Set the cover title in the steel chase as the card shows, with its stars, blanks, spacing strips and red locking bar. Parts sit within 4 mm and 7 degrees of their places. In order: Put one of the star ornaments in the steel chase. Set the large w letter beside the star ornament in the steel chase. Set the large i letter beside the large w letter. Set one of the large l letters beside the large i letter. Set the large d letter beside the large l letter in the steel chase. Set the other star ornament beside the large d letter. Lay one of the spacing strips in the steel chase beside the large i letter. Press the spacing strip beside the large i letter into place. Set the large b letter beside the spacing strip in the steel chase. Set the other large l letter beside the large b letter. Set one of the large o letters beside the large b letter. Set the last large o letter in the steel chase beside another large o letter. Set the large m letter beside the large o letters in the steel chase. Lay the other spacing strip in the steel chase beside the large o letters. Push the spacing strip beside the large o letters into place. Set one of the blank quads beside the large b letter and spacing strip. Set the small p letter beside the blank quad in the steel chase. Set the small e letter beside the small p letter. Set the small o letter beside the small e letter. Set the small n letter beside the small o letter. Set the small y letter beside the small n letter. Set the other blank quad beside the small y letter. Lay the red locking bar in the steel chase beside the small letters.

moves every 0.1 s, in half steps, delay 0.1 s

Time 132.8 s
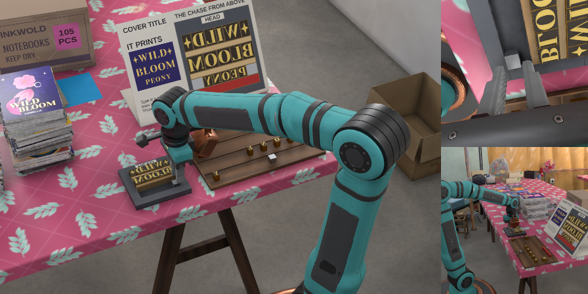C543 R470840592500600500458500591021

R610484562
R623484567
R629486573
R633488574
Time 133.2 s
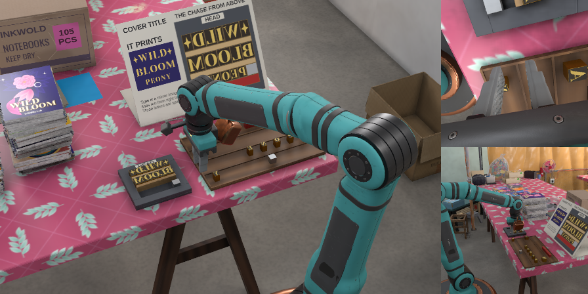C543 R486838602499600500458500591027

R633492574
R636494573
R636496573
R635498575
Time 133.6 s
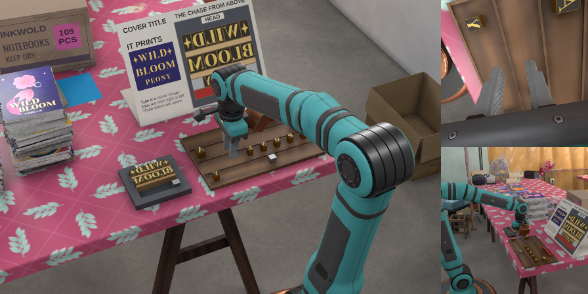C543 R506837613499600499458500591027

R635500575
R633502574
R630504571
R621506567
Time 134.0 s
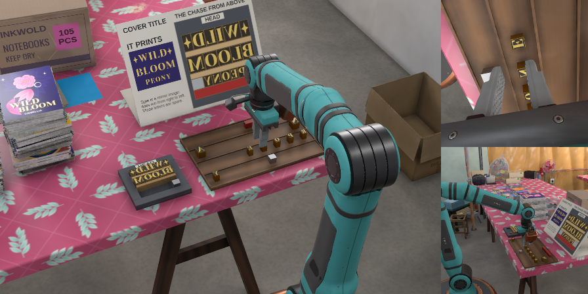C543 R526837625499600500458500591027

R604506557
R583506545
R556506530
R535504520
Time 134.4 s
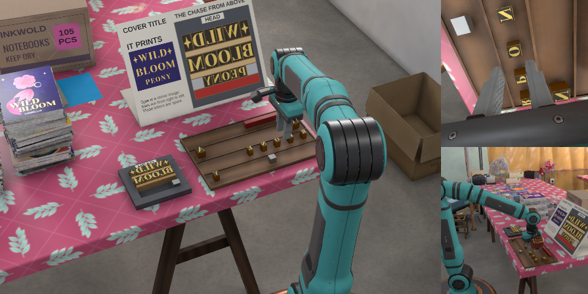C543 R542839633499600500458500591027

hold
hold
hold
R501498498
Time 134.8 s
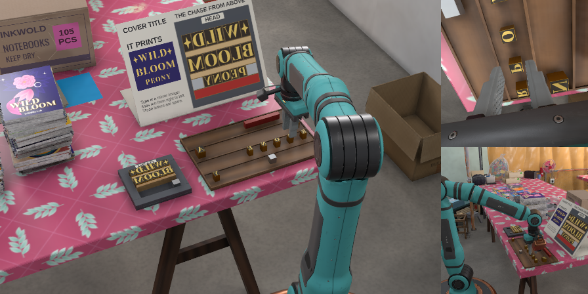C543 R545839635500600500458500591027

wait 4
R499498497
hold
hold
R498510499500502500500
R498522499
R498532499
R498532499500502500500
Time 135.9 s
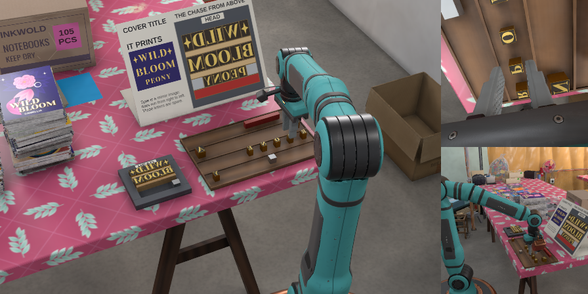C543 R545840635500600500459500591027

R501524498
R501514498
hold
hold
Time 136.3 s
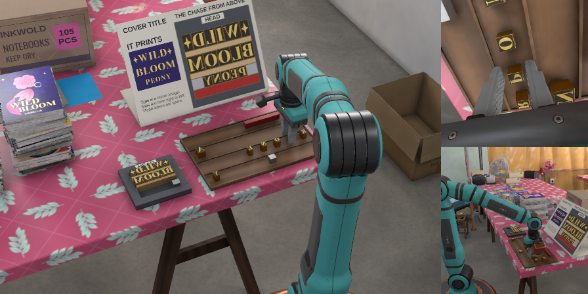C543 R545845635500600500459500591027

R500498500500500500486
hold
hold
R499498497
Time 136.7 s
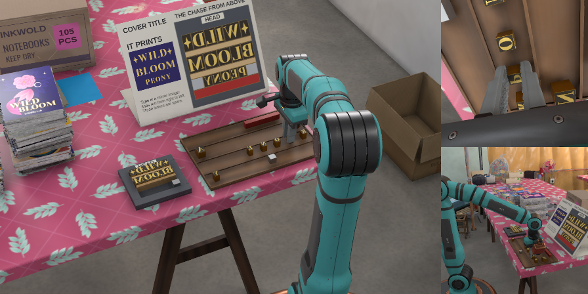C543 R545845636500600500460500591016

R499496497500500500496
R499486497
R501474498
R501460498
R499454497
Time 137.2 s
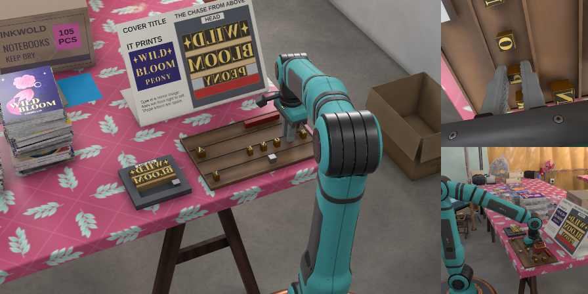C543 R545844636500600500460500591016

R485458489
R468470479
R441480465
R418484453
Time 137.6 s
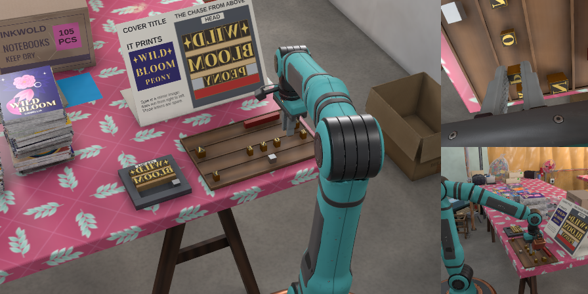C543 R543838635500600500460500591016

R399486442
R387486435
R380490430
R377490428
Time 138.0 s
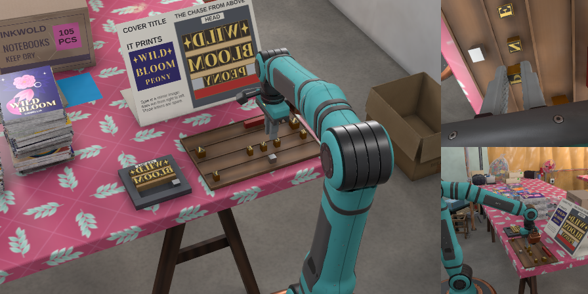C543 R529836627501600500460500591016

R375494427
R375496427
R375498427499498502500
R375498427
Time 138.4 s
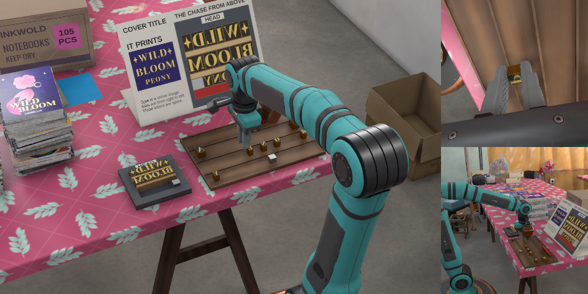C543 R511835616501600500460500591016

R375500427
R375502427
R375504426
R377506427
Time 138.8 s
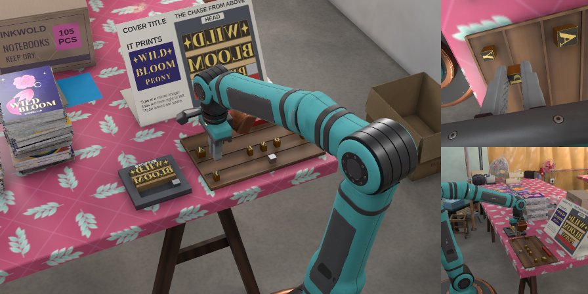C543 R491835606501600500459500591016

R382506431
R388508436
R406508446
R424508455
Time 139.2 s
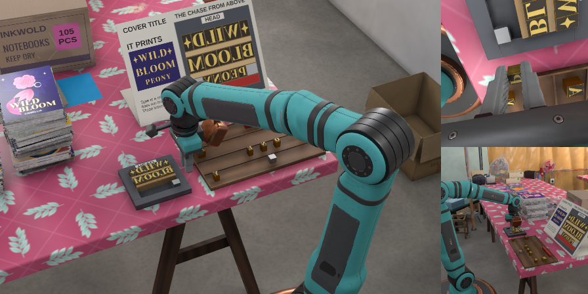C543 R473836595501600500459500591016

R449506468
R468504479
hold
hold
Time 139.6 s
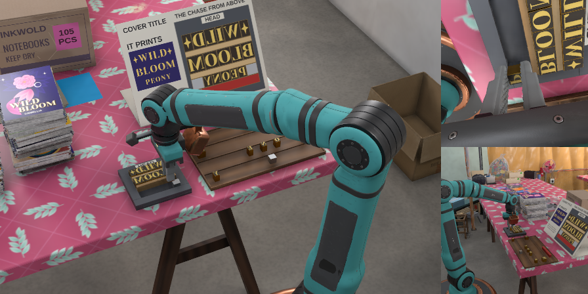C543 R463838589500600500459500591016

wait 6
R503498499
hold
hold
R503510499
R503524499
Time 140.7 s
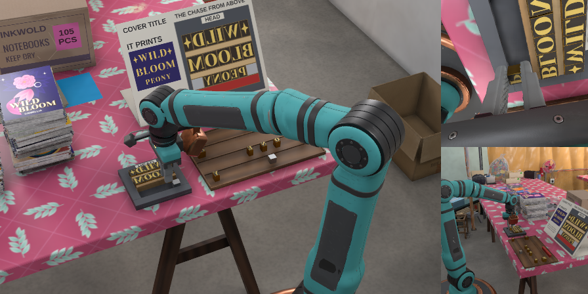C543 R462838589500600500459500591016

R503534499
R504536500
R504528500
R507520499502500501500
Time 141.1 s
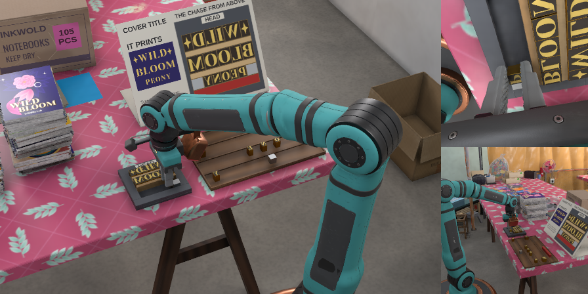C543 R462843589500600500459501591016

hold
R505504498502500501510
R503500499500500500505
hold
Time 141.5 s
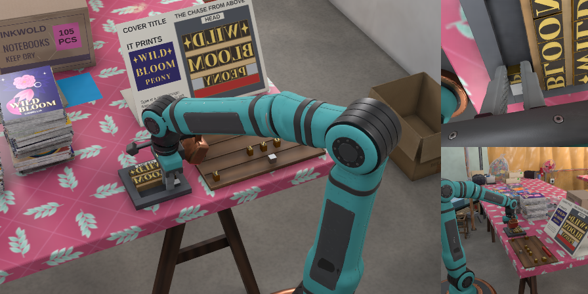C543 R463845589500600500459500591020

hold
hold
R503496499
hold
hold
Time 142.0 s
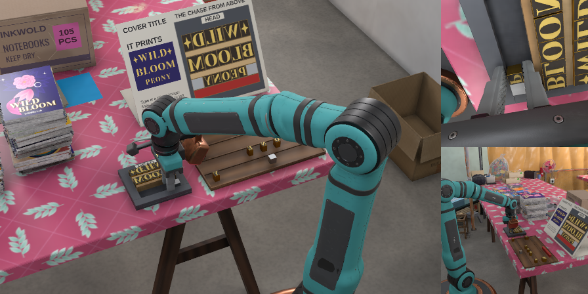C543 R463845589500600500459500591021

hold
R501482498
R504466500
R516460507
R534466517
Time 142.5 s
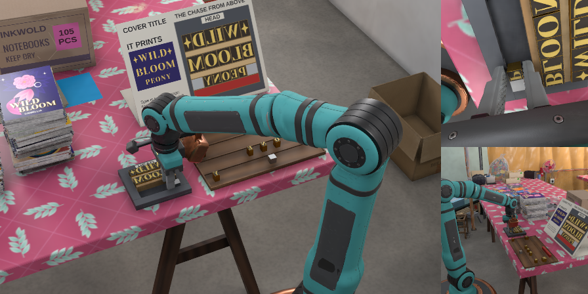C543 R463843589500600500459500591021

R559476535
R581480550500500500506
R602482561
R614482569
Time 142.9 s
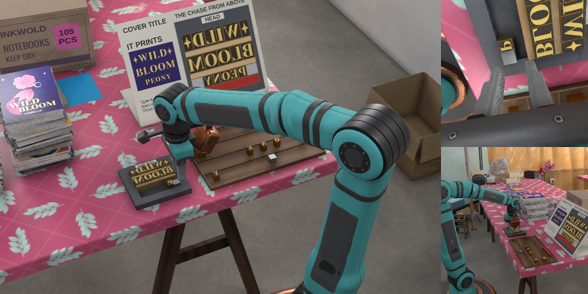C543 R472839594500600500459500591027

R620488574
R624490576
R626496577
R626498577
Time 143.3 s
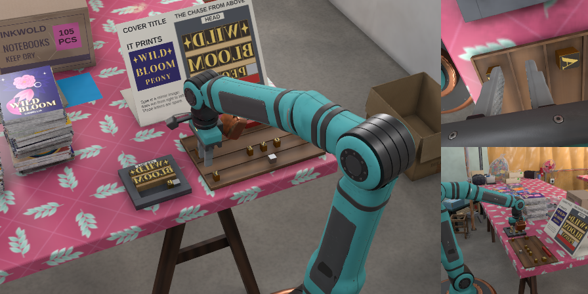C543 R489837606499600499459500591027

R621504572
R612506568
R595508556
R576508545
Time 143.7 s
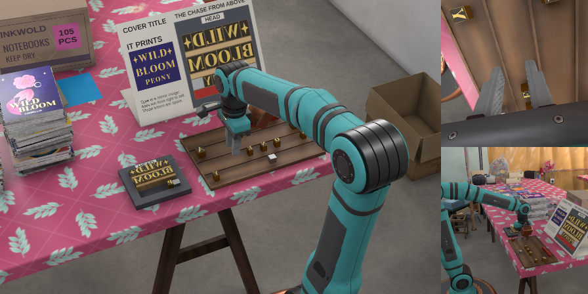C543 R507838617499600499459500591027

R554506531
R535504520
R517502510
hold
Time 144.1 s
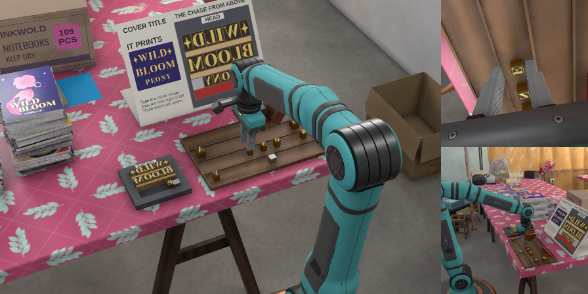C543 R516839622499600499459500591027

hold
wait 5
R499498497
hold
hold
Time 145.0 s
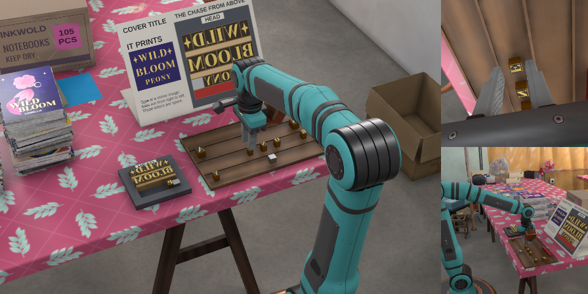C543 R516839622500600500459500591027

R501510498500502500500
R498522499
R498530499500504500500
R498532499
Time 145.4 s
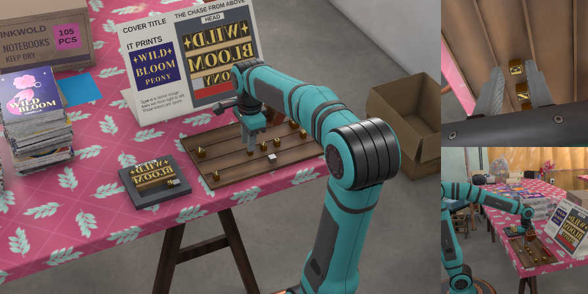C543 R516841622500600500459500591027

R501524498
hold
hold
hold
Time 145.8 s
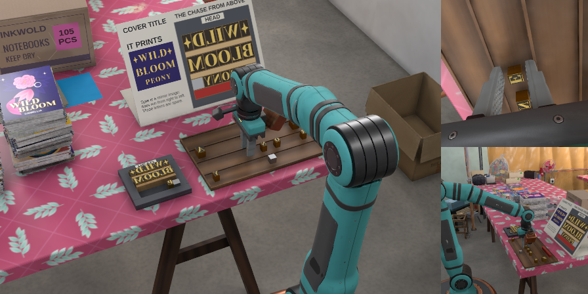C543 R516845622500600500460500592027

R501498498500500500486
hold
hold
hold
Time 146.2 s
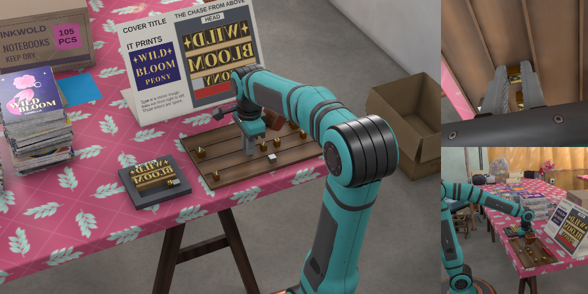C543 R516845622500600500460500592016

hold
R501488498502500501496
R501476498
R501460498
R497452497
R485456489
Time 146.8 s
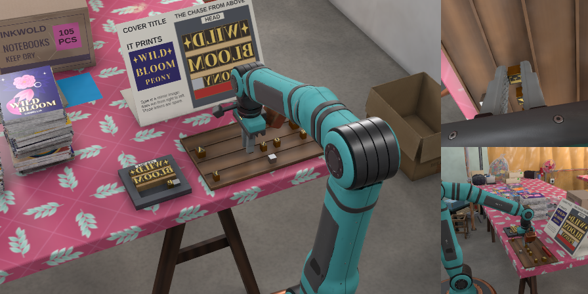C543 R516842622500600500460500592016

R466466477
R440476461500498500500
R414482446
R394486433
